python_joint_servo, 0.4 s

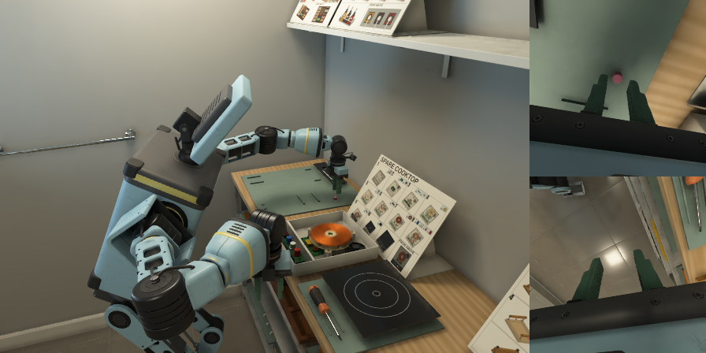R joints 150 73 -113 134 -76 90 -33, 352 -309 151, -1 1 -100, 100 5 -1, 44. L joints 120 43 -106 48 101 -82 22, 632 468 59, 0 0 -100, 31 -95 0, 28. Torso joints 410. Base. Camera 395 -1115 855, -5 91 -42, 100 3 -4
right.servo_j([2.622, 1.272, -1.976, 2.345, -1.324, 1.565, -0.579])
right.gripper.move(0.044)
left.servo_j([2.102, 0.750, -1.850, 0.834, 1.764, -1.437, 0.384])
left.gripper.move(0.028)
torso.move(0.410)
base.move(0.000, 0.000, 0.000)

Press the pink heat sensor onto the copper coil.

left.servo_j([2.087, 0.767, -1.849, 0.873, 1.754, -1.415, 0.397])
